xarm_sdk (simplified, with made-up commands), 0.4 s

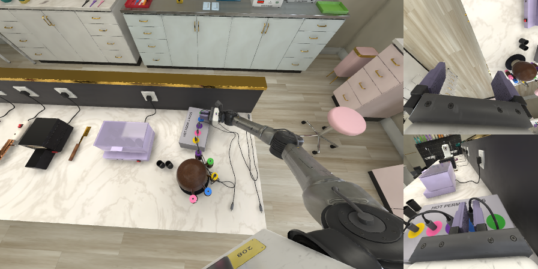R 637 -235 133, 60 79 -10, 80 -61 0, 13. L 300 470 480, 0 0 -100, 42 -91 0, 94. Base. Head -26 64. Camera 216 -27 820, 40 -19 -90, -44 -90 0
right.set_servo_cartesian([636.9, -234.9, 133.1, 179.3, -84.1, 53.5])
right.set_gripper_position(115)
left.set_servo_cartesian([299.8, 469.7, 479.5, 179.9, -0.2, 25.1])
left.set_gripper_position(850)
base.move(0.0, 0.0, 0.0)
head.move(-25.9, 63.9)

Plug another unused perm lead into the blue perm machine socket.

right.set_servo_cartesian([636.7, -232.8, 124.5, 178.7, -86.6, 54.0])
right.set_gripper_position(0)
left.set_servo_cartesian([299.7, 470.1, 479.7, 179.9, -0.2, 25.1])
base.move(-0.1, -0.1, 0.0)
